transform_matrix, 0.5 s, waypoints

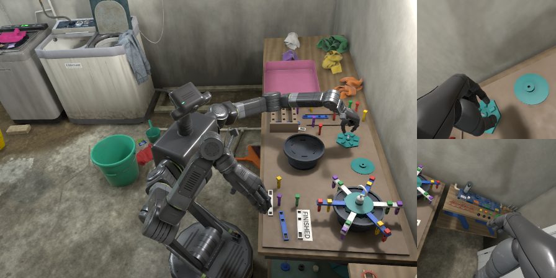R 433 -259 501, 0 0 -100, 100 0 0, 96, tips 15 -12 123, 21 106 124, 4 106 125, -13 107 122, -28 104 102. L 574 545 181, -1 0 -100, -82 -57 1, 12, tips 15 -27 125, 15 -66 125, 6 -44 74, -10 -40 66, -21 -39 60. Base. Camera 749 -856 1352, -44 61 -66, 86 50 -12
right matrix: 0.000 1.000 -0.002 0.433 1.000 0.000 0.002 -0.259 0.002 -0.002 -1.000 0.501; gripper: 0.096; thumb: 0.015 -0.012 0.123; index: 0.021 0.106 0.124; middle: 0.004 0.106 0.125; ring: -0.013 0.107 0.122; little: -0.028 0.104 0.102
left matrix: 0.574 -0.819 -0.008 0.574 -0.819 -0.574 -0.003 0.545 -0.002 0.008 -1.000 0.181; gripper: 0.012; thumb: 0.015 -0.027 0.125; index: 0.015 -0.066 0.125; middle: 0.006 -0.044 0.074; ring: -0.010 -0.040 0.066; little: -0.021 -0.039 0.060
base: 0.000 0.000 0.000

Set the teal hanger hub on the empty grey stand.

right matrix: 0.000 1.000 -0.003 0.433 1.000 0.000 0.003 -0.258 0.003 -0.003 -1.000 0.501
left matrix: 0.714 -0.700 -0.006 0.564 -0.700 -0.714 -0.001 0.666 -0.004 0.005 -1.000 0.084; thumb: 0.015 -0.028 0.124; middle: 0.006 -0.043 0.074
